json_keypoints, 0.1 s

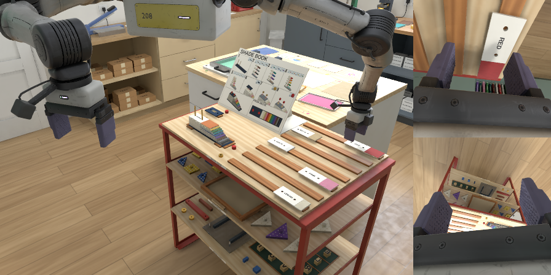R 594 57 438, 0 0 -100, 0 -100 0, 94. L -220 614 86, 0 0 -100, -84 54 0, 67. Base. Camera 1046 479 757, -81 -31 -51, -34 94 -3
{"right": {"points": [593.7, 56.6, 558.2, 593.7, 113.7, 438.2, 593.6, -0.3, 438.1]}, "left": {"points": [-220.2, 614.4, 206.3, -256.8, 637.7, 86.2, -183.1, 590.9, 86.4]}, "base": [0.0, 0.0, 0.000]}

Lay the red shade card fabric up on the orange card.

{"right": {"points": [593.7, 56.6, 558.2, 593.7, 113.6, 438.2, 593.7, -0.4, 438.2]}, "left": {"points": [-226.8, 649.0, 199.0, -263.6, 672.5, 79.0, -189.8, 625.9, 79.0]}}
